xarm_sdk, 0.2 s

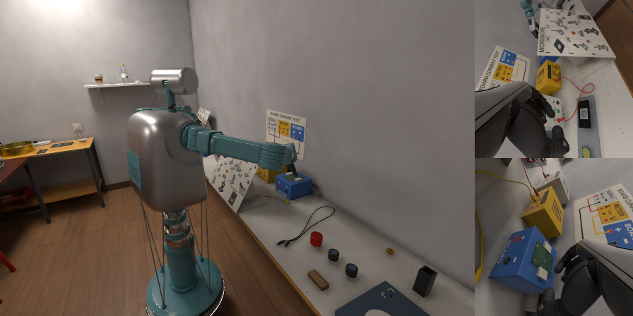R 552 -347 172, 39 -23 -89, 60 80 6, 17, tips 17 24 107, 17 70 107, 7 44 74. L 459 401 254, 32 10 -94, -29 96 0, 9, tips 18 -30 106, 18 -64 108, 6 -44 74. Base. Camera -366 -1021 698, 58 73 -36, 78 -63 -4
right.set_servo_cartesian([552.1, -346.8, 172.3, 176.4, 26.6, 141.6])
right.set_gripper_position(153)
right.move_thumb(16.8, 24.4, 106.7)
right.move_index(17.0, 69.6, 107.3)
right.move_middle(6.6, 43.7, 74.2)
left.set_servo_cartesian([458.5, 401.0, 253.5, -179.9, 19.8, -162.9])
left.set_gripper_position(77)
left.move_thumb(17.8, -29.9, 106.0)
left.move_index(17.8, -63.6, 108.2)
left.move_middle(6.2, -43.6, 73.9)
base.move(0.0, 0.0, 0.0)

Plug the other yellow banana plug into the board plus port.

right.set_servo_cartesian([538.9, -340.1, 125.5, 176.4, 26.6, 141.6])
right.set_gripper_position(155)
right.move_thumb(16.7, 24.2, 106.7)
right.move_index(16.6, 69.9, 107.1)
right.move_middle(6.6, 43.7, 74.3)
left.set_servo_cartesian([458.6, 401.0, 253.5, -179.9, 19.8, -162.9])
left.set_gripper_position(78)
left.move_thumb(17.9, -29.7, 106.0)
left.move_index(17.7, -63.5, 108.2)
left.move_middle(6.7, -44.0, 73.7)
base.move(0.1, 0.1, 0.0)
